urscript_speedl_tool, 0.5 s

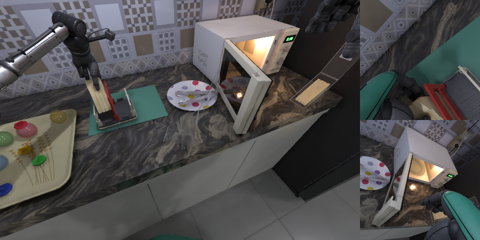R 261 89 286, 0 100 0, 15 0 99, 96, tips 15 -12 123, 21 106 124, 4 106 125, -13 107 122, -28 104 102. L -333 337 516, 5 93 -36, 40 -35 -85, 21, tips 15 -29 124, 23 -65 125, 7 -66 125, -10 -42 57, -22 -41 52. Base. Head 8 43. Camera 485, -1 72 69, 100 1 0

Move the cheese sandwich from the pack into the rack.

speedl(in_tool([0.000, 0.000, 0.000, 0.00, 0.00, 0.00]), a=5) # right
rq_move(0) # right
set_thumb([0.000, 0.000, 0.000]) # right
set_index([0.000, 0.000, 0.000]) # right
set_middle([0.000, 0.000, 0.000]) # right
set_ring([0.000, 0.000, 0.000]) # right
set_little([0.000, 0.000, 0.000]) # right
speedl(in_tool([0.008, -0.030, 0.082, -0.01, 0.00, 0.00]), a=5) # left
rq_move(239) # left
set_thumb([0.000, 0.000, 0.000]) # left
set_index([0.000, 0.000, 0.000]) # left
set_middle([0.000, 0.000, 0.000]) # left
set_ring([0.000, 0.000, 0.000]) # left
set_little([0.000, 0.000, 0.000]) # left
set_base([0.000, 0.000, 0.000])
set_head([0.00, 0.00])
